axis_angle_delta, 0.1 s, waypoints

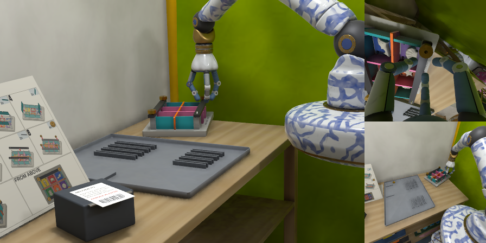R 587 -213 882, 0 2 -100, -100 -5 0, 36, tips 0 -27 147, 22 13 146, -22 13 147. Base. Camera -255 1605 1286, 44 -87 -24, -89 -45 -4

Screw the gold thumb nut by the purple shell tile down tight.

position: -0.1 0.1 0.0; rotation: -0.04 0.03 1.00 8.5; gripper: 4.1; thumb: 0.0 -0.2 0.0; index: 0.2 0.1 0.0; middle: -0.3 0.1 0.0
base: 0.0 0.0 0.0
